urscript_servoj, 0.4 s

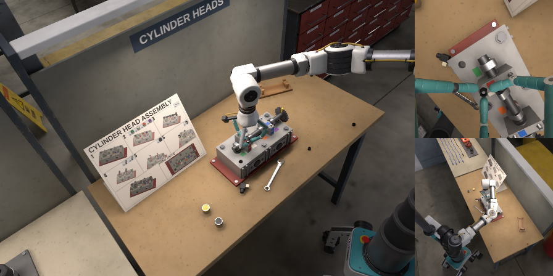R joints 75 12 -71 53 -111 93 -52, 657 -8 955, 0 0 -100, 0 -100 0, 21, tips 0 -17 167, 15 9 167, -15 9 167. Torso joints 440. Base. Camera 398 783 1952, 32 -58 -75, -92 -38 -10
servoj([1.3167, 0.2104, -1.2454, 0.9265, -1.9428, 1.6251, -0.9057])
rq_move(224)
set_thumb([0.000, -0.017, 0.167])
set_index([0.015, 0.009, 0.167])
set_middle([-0.015, 0.009, 0.167])
set_torso([0.440])
set_base([0.000, 0.000, 0.0000])

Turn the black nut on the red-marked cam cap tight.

servoj([1.3492, 0.2176, -1.3200, 0.9243, -1.8749, 1.5901, -1.9278])
rq_move(223)
set_base([0.000, 0.000, 0.0001])
